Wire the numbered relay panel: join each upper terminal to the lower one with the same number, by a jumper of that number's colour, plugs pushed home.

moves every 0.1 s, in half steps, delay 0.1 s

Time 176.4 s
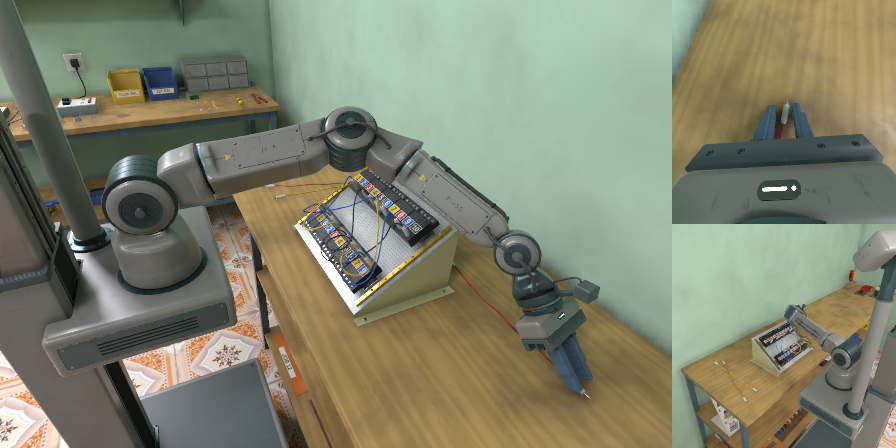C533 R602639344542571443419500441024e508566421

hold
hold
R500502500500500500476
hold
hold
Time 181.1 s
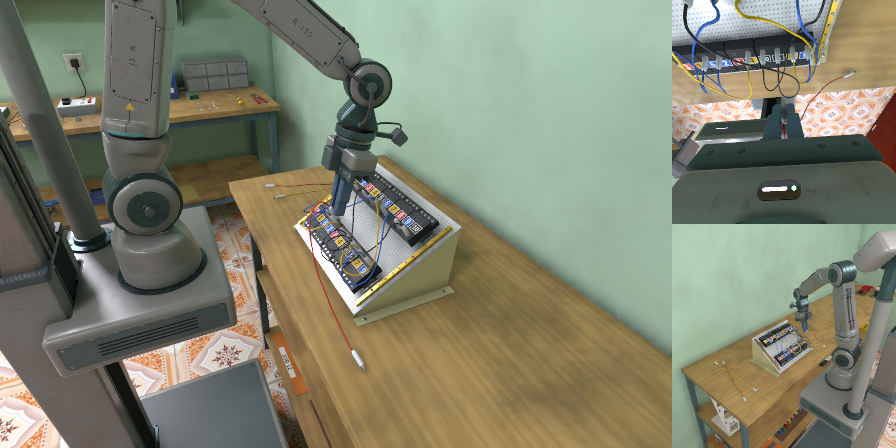C533 R501596405480598489542499409007e439491406

R495558590
R513562570
R522560547e551524552
R522546525e541522540
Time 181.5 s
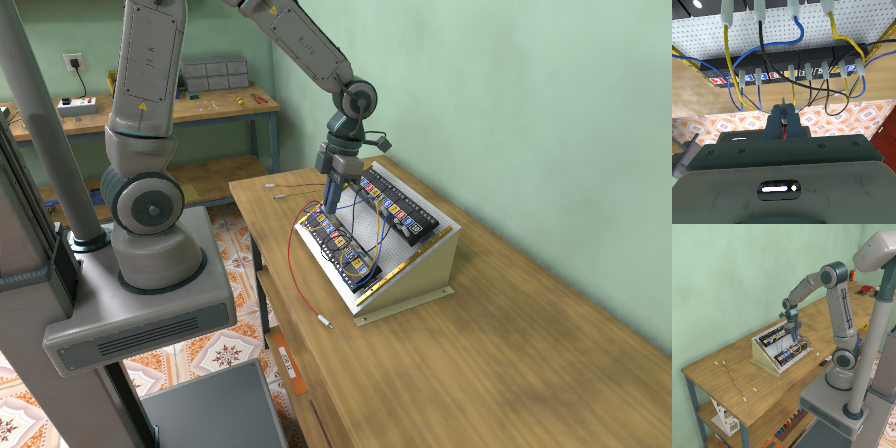C533 R499607423480597489542499409007e445493414

R515530512
R509512504
hold
hold
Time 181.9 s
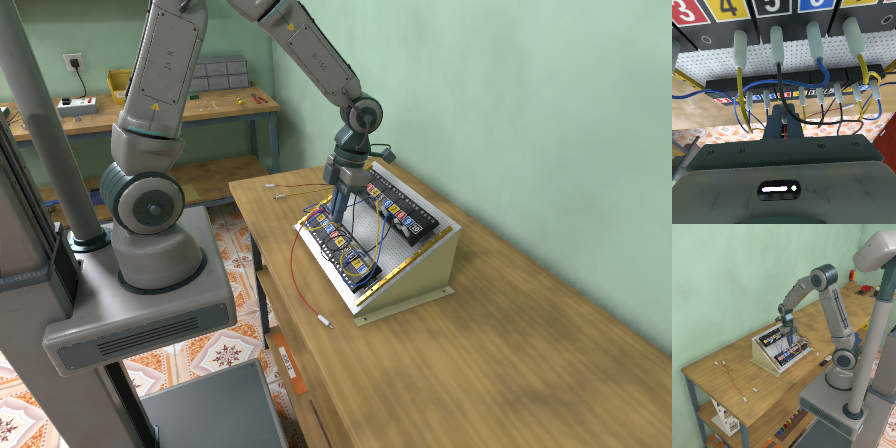C533 R502614427480597490542499409007e451497420

hold
R504506498
R508512498503500501500
R509512500
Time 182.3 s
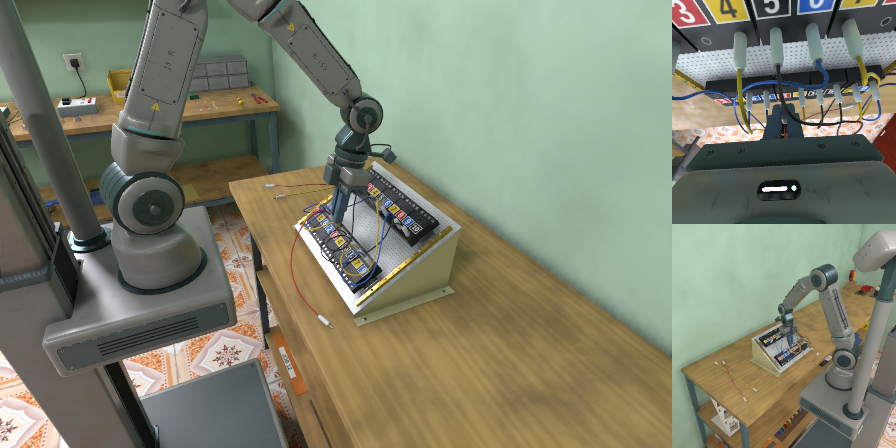C533 R502614427480598490542499409007e451497420

R507508501
R505508504
R506512504
R509516504
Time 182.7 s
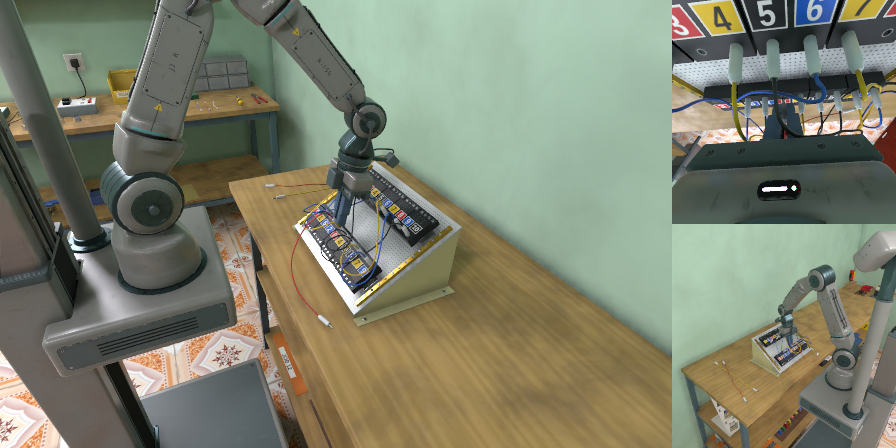C533 R504617427480598491542500409007e453498421

R513518504
R514522506
R514522506
hold
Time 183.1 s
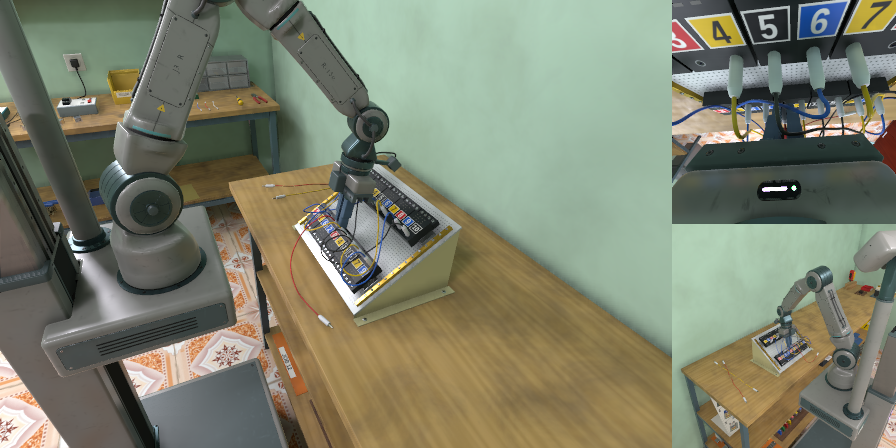C533 R505619427479597491542500409007e456500423

R511516503
hold
hold
R505506502
